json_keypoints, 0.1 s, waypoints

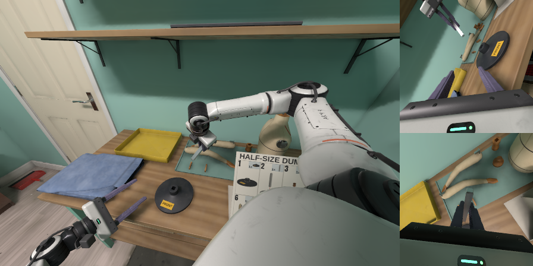R 458 -437 188, 26 -39 -88, -95 6 -30, 16. L 549 -133 85, 16 -98 -15, -61 2 -79, 75. Base. Head -47 33. Camera 131 -65 594, 57 -61 -55, -73 -68 0
{"right": {"points": [427.5, -390.5, 294.3, 475.3, -438.4, 193.7, 441.5, -436.5, 183.0]}, "left": {"points": [529.4, -16.0, 103.2, 519.3, -132.1, 47.6, 577.8, -134.1, 122.7]}, "base": [0.0, 0.0, 0.000], "head": [-0.819, 0.581]}

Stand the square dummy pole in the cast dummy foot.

{"right": {"points": [427.4, -332.4, 285.4, 469.5, -393.9, 190.8, 450.2, -396.1, 185.8]}, "left": {"points": [529.4, -15.8, 104.0, 519.4, -131.6, 47.7, 577.8, -134.0, 122.9]}, "base": [0.0, 0.0, -0.001], "head": [-0.811, 0.583]}
